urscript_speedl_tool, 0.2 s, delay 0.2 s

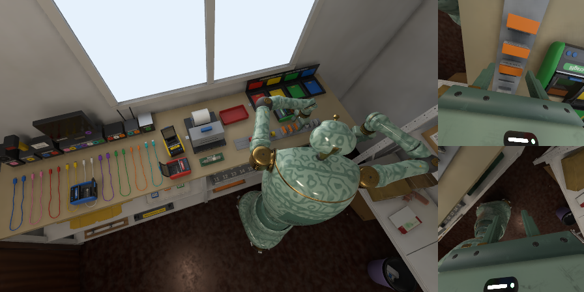R 816 1046 576, 0 100 -1, 99 0 -15, 44. L 556 1158 754, -1 100 -1, -30 1 95, 66. Base. Camera 2043, 3 89 45, 100 -3 0

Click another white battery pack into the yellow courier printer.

speedl(in_tool([0.000, 0.000, 0.000, 0.00, 0.00, 0.00]), a=5) # right
rq_move(153) # right
speedl(in_tool([-0.001, -0.001, 0.011, 0.00, 0.00, 0.00]), a=5) # left
rq_move(103) # left
set_base([0.000, 0.000, 0.00])
